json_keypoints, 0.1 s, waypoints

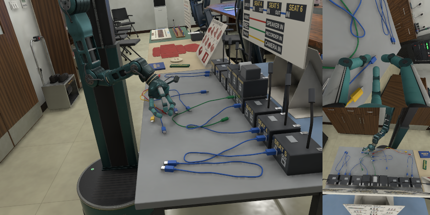R 357 352 64, 81 19 -55, 47 -78 42, 30, tips 0 -24 153, 20 11 152, -20 11 153. Base. Camera 1254 387 508, -90 -5 -43, -1 99 -10
{"arm": {"points": [259.4, 328.4, 130.0, 345.2, 371.0, 53.6, 368.5, 332.2, 74.3], "thumb": [0.0, -23.8, 152.6], "index": [19.8, 11.4, 152.1], "middle": [-19.8, 11.4, 152.6]}, "base": [0.0, 0.0, 0.000]}

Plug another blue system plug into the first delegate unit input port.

{"arm": {"points": [125.5, 365.8, 130.7, 214.7, 402.5, 55.2, 235.0, 362.1, 75.9], "thumb": [0.0, -23.5, 151.7], "index": [19.1, 10.3, 152.3], "middle": [-20.1, 11.5, 152.0]}}
